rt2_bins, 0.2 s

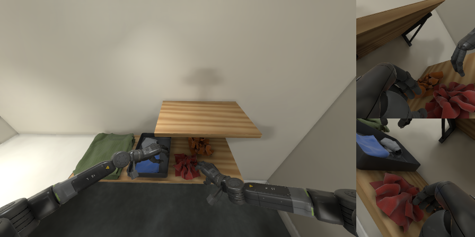R 434 -128 64, 32 19 -93, 80 46 38, 62, tips 15 8 125, 21 85 125, 4 85 125, -13 86 122, -28 88 109. L 478 75 158, 22 -49 -84, -50 69 -53, 24, tips 15 -27 124, 21 -66 125, 4 -67 125, -13 -67 122, -27 -68 110. Base. Head 0 35. Camera 79 0 707, 81 0 -58, 0 -100 0

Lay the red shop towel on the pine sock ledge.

0 128 128 128 128 128 128 91 128 128 128 128 128 128 128 128 128 128 128 128 128 128 128 127 101 142 102 114 138 190 128 128 128 128 128 128 128 128 128 128 128 128 128 128 128 128 128 128 128 128
